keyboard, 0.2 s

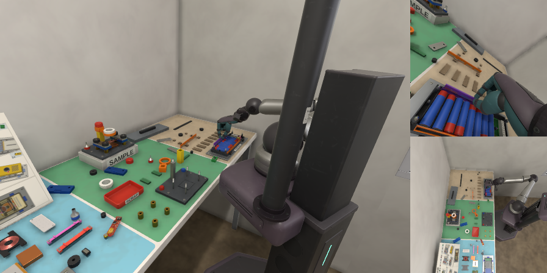R 112 432 985, -12 99 10, -82 -15 56, 0, tips 15 40 124, 16 54 126, 7 45 63, -10 43 56, -22 42 51. Base. Camera 487, 3 41 91, 100 -6 0

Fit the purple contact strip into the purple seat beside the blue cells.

> a1 f3 k1 e1 l1
